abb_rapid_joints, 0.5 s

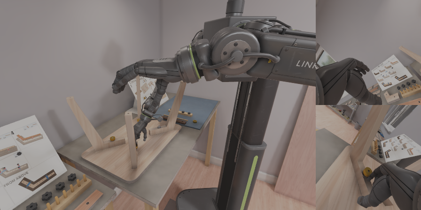R joints 44 28 -91 88 19 -40 50, 445 -31 73, 0 -1 -100, 80 60 0, 28, tips 12 9 105, 12 64 105, 5 37 62, -8 33 55, -18 33 50. L joints 110 114 -105 128 92 -30 -7, 418 382 479, 50 -15 -85, -81 26 -52, 67, tips 12 1 105, 17 -79 106, 3 -79 105, -11 -79 102, -23 -80 90. Torso joints 895. Base. Camera 393 726 605, -6 -92 -39, -100 7 -1
T_ROB_R: MoveAbsJ [44.0,27.7,-91.0,87.8,18.7,-40.3,49.5], vmax, fine, tool0;
T_ROB_R: g_MoveTo 28.5;
T_ROB_R: Set_thumb [12.3,9.4,104.7];
T_ROB_R: Set_index [12.2,64.2,105.4];
T_ROB_R: Set_middle [4.8,36.8,62.0];
T_ROB_R: Set_ring [-8.4,33.3,55.5];
T_ROB_R: Set_little [-18.3,33.0,50.1];
T_ROB_L: MoveAbsJ [110.2,114.3,-105.3,127.7,92.0,-29.6,-6.6], vmax, fine, tool0;
T_ROB_L: g_MoveTo 66.7;
T_ROB_L: Set_thumb [12.3,0.6,104.6];
T_ROB_L: Set_index [17.5,-78.7,105.8];
T_ROB_L: Set_middle [3.0,-78.9,105.1];
T_ROB_L: Set_ring [-10.8,-78.8,102.4];
T_ROB_L: Set_little [-23.0,-80.1,89.8];
Set_torso [895.3];
Set_base [0.0,0.0,0.0];

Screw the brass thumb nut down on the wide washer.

T_ROB_R: MoveAbsJ [43.4,27.7,-90.6,88.5,17.7,-40.9,49.9], vmax, fine, tool0;
T_ROB_R: g_MoveTo 29.1;
T_ROB_R: Set_thumb [12.4,9.5,104.7];
T_ROB_R: Set_index [14.0,67.4,105.1];
T_ROB_R: Set_middle [4.7,36.9,62.2];
T_ROB_R: Set_ring [-8.1,33.4,55.8];
T_ROB_R: Set_little [-18.1,33.0,50.3];
T_ROB_L: MoveAbsJ [110.2,114.1,-105.4,127.5,92.0,-29.5,-6.6], vmax, fine, tool0;
T_ROB_L: g_MoveTo 66.8;
T_ROB_L: Set_thumb [12.5,1.0,104.6];
T_ROB_L: Set_index [17.4,-79.1,105.8];
T_ROB_L: Set_ring [-10.8,-78.8,102.3];
T_ROB_L: Set_little [-23.1,-79.7,89.9];
Set_base [-0.1,0.1,0.0];
